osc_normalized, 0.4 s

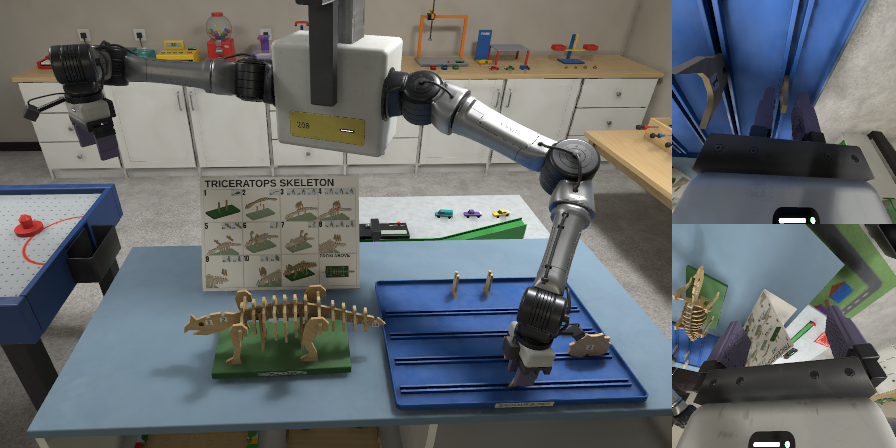R 463 -388 420, 0 0 -100, -40 -91 0, 94. L 444 558 51, -1 0 -100, 93 37 0, 24. Base. Camera 1171 410 813, -80 -28 -53, -34 94 0

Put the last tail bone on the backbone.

[0.000, 0.000, 0.000, 0.000, 0.000, 0.000, -1.00, 0.000, -0.001, -0.004, 0.000, 0.000, 0.000, 1.00, 0.000, 0.000, 0.000]
